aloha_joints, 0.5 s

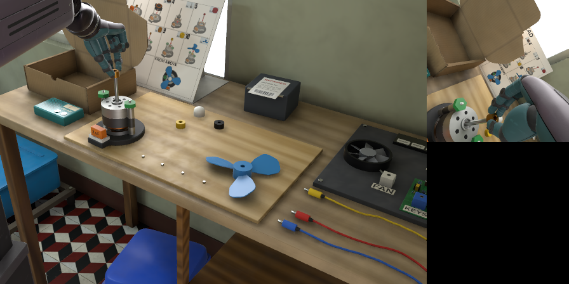R joints 7 68 11 122 16 -60 -31, 473 1 177, 17 -25 -95, 98 10 15, 9, tips 15 31 124, 23 53 125, 6 56 126, -10 43 56, -22 41 51. Torso joints 934. Base. Camera -455 -411 583, 84 16 -51, 20 -98 3
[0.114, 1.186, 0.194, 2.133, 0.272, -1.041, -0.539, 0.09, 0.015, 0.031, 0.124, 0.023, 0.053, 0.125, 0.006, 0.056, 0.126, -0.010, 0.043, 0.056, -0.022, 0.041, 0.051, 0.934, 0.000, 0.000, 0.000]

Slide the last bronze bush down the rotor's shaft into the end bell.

[0.160, 1.303, 0.185, 2.031, 0.173, -0.987, -0.486, 0.00, 0.014, 0.041, 0.121, 0.023, 0.051, 0.124, 0.006, 0.047, 0.121, -0.010, 0.043, 0.056, -0.022, 0.041, 0.051, 0.934, 0.000, 0.000, 0.000]
